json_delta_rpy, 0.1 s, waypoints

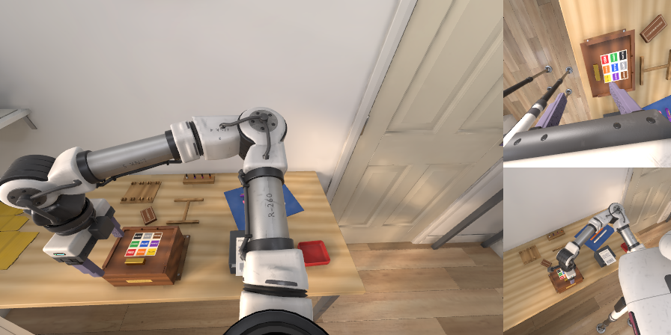R 351 398 223, 0 0 -100, 95 32 0, 80. Base. Camera 251 25 653, 72 22 -65, 30 -96 0

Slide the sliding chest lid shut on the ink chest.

{"done": true}
